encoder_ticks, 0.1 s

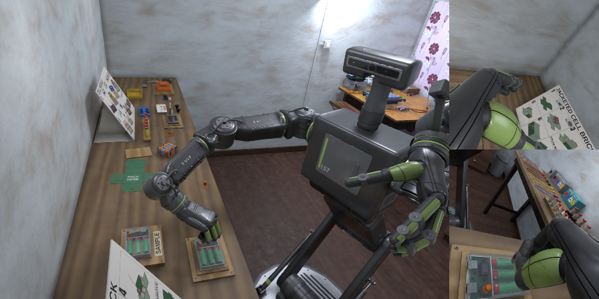R joints 90 18 -108 43 -29 96 69, 511 -103 91, -16 18 -97, -65 73 24, 0, tips 33 57 85, 17 54 126, 6 45 82, -11 42 80, -25 40 76. L joints 131 60 -83 121 67 -97 144, 475 261 474, 79 -39 -48, -39 -91 10, 96, tips 15 12 123, 21 -106 124, 4 -106 125, -13 -107 122, -28 -104 102. Torso joints 383. Base. Camera 871 390 755, -53 -68 -51, -81 57 8
3069,2256,825,2537,1713,3142,2834,0,33,57,85,17,54,126,6,45,82,-11,42,80,-25,40,76,3534,2735,1106,3421,2813,944,3684,96,15,12,123,21,-106,124,4,-106,125,-13,-107,122,-28,-104,102,383,0,0,2048

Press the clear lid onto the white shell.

3069,2256,825,2538,1713,3142,2834,0,22,44,83,17,50,125,6,44,75,-10,40,71,-22,39,63,3534,2734,1106,3421,2813,943,3685,96,15,12,123,21,-106,124,4,-106,125,-13,-107,122,-28,-104,102,383,0,0,2048
